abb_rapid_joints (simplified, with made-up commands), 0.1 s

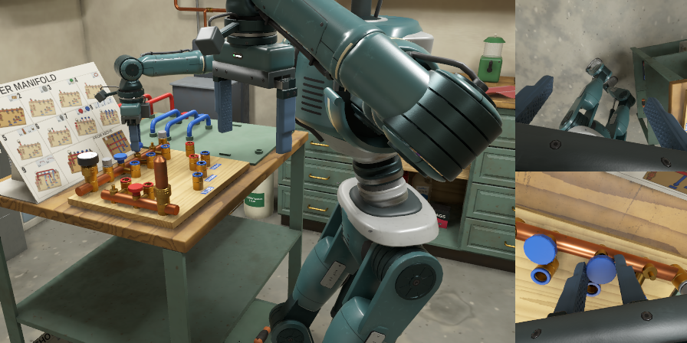R joints 71 55 -71 81 79 -91 25, 518 -369 943, 0 1 -100, -2 -100 -1, 32. L joints 128 78 -87 129 -57 115 -86, 270 309 1186, 0 1 -100, 58 -82 0, 110. Torso joints 430. Base. Camera 340 953 1399, -11 -92 -39, -99 12 0
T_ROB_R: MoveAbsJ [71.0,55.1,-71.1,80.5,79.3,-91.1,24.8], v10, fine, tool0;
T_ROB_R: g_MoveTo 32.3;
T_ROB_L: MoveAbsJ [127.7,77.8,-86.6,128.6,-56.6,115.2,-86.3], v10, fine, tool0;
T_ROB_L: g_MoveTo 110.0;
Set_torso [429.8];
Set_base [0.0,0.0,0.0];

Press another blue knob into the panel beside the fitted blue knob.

T_ROB_R: MoveAbsJ [70.5,54.9,-71.2,80.3,79.0,-90.5,24.8], v40, fine, tool0;
T_ROB_R: g_MoveTo 22.4;
Set_base [-0.1,0.2,0.0];
